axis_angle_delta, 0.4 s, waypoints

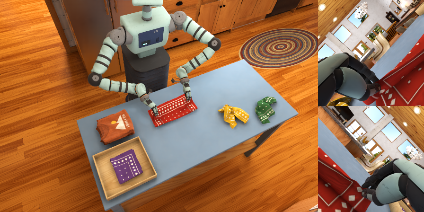R 521 -162 891, 54 10 -83, 82 15 55, 0, tips 13 36 103, 19 45 105, 4 45 105. L 501 98 891, 54 -9 -84, -83 12 -55, 0, tips 13 -35 103, 17 -47 105, 3 -46 104. Base. Camera 1203 -503 2098, -50 27 -82, 43 90 3

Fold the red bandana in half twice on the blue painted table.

right position: -1.2 -0.2 -0.8; rotation: -0.01 -0.72 -0.69 1.2; thumb: 0.2 1.4 -0.6; index: -0.2 -1.1 -0.5; middle: 0.0 -0.4 -0.2
left position: -1.3 -0.2 -0.7; rotation: -0.09 -0.66 0.75 1.2; gripper: 0.0; thumb: 0.1 -1.3 -0.6; index: 0.0 1.2 -0.5; middle: 0.0 0.3 -0.2
